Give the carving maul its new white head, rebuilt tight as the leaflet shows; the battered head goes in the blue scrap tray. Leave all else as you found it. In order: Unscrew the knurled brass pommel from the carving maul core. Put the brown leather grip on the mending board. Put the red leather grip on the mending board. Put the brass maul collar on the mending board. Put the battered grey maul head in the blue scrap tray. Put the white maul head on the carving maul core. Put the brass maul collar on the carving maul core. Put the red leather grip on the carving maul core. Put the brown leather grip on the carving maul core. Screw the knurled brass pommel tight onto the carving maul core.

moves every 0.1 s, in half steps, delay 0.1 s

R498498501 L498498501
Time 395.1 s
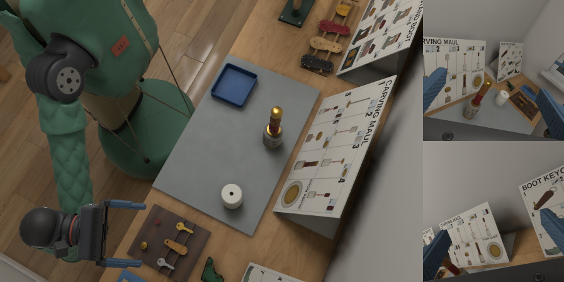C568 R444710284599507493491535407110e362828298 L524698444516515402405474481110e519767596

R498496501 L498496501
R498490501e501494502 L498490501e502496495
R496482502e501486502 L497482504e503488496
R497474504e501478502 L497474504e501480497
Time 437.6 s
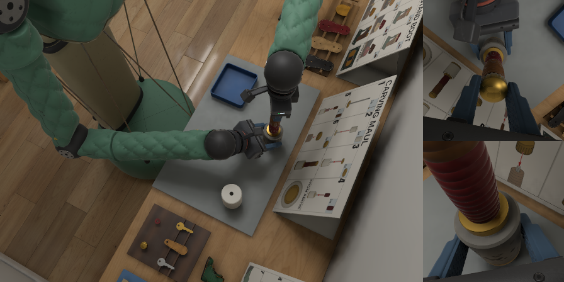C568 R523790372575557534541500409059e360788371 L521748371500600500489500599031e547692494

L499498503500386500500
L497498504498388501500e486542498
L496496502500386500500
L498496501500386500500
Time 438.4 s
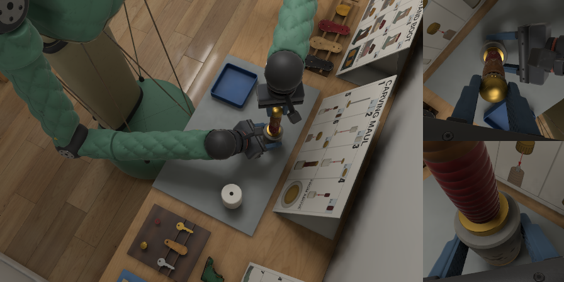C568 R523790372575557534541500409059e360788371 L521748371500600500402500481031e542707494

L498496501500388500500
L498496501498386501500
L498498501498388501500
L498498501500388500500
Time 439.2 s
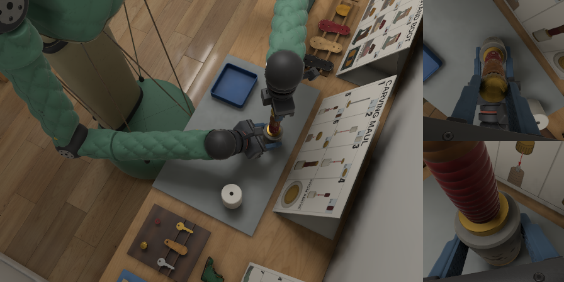C568 R523790372575557534541500409059e360788371 L522748371500600500528500404031e531726492

L496498502500396500500
L499498503500434500500
hold
hold
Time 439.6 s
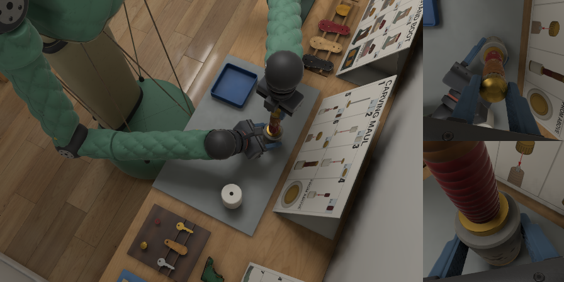C568 R523790372575557534541500409059e360788371 L521748371500600500577500437031e524736489

hold
hold
L499494503e506492499
L499492503e513482500
L498490501e519476502
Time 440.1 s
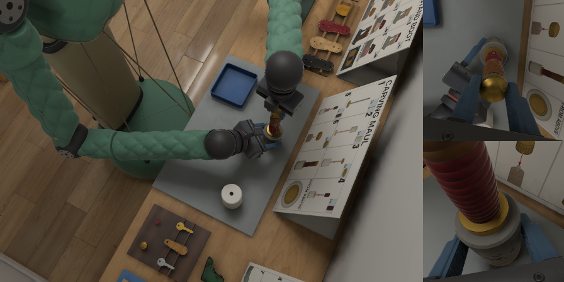C568 R523790372575557534541500409059e360788371 L521747371500600500577500436031e525736489

L498490501e518476500
Le511484499
hold
hold
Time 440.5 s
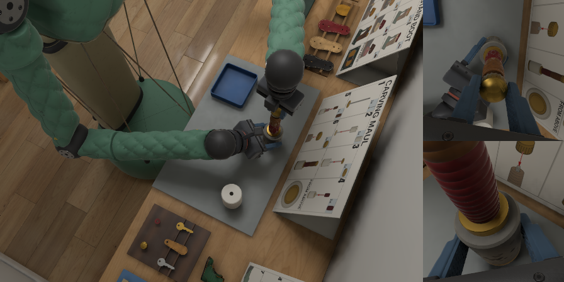C568 R523790372575557534541500409059e360788371 L521746371500600500577500436031e528731490

hold
hold
R499498503
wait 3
R498498501500500500515 L497474504e517472498
L501452506497500499500e536446505
L510442515490502498500e549428532
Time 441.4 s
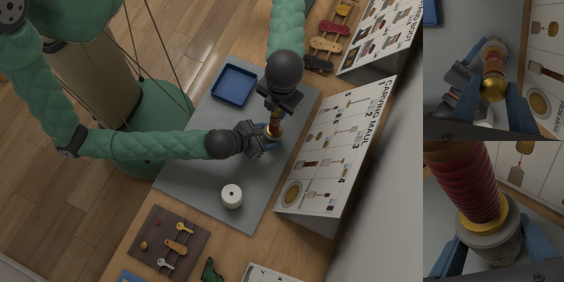C568 R523790372575557534541500409059e360788371 L521745371500600500577500436031e529730490

L518448527480506496500e540444558
L528452538472510494500e525472582
R496496502 L533460544466512494500e507498595
R485486496 L536464547465510493500
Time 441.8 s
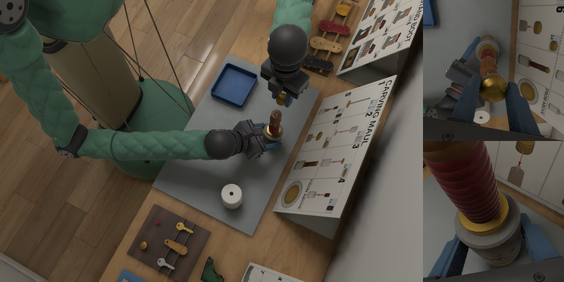C568 R523790372575557534541500409065e360788371 L525735375503599488574489434031e537719501

R471470490500500500497 L534466546465510493500
R458448483 L534466546465512493500
R458428483498500501491 L531466545465512493500
R471410487497500504500e514494475 L533464544465510493500
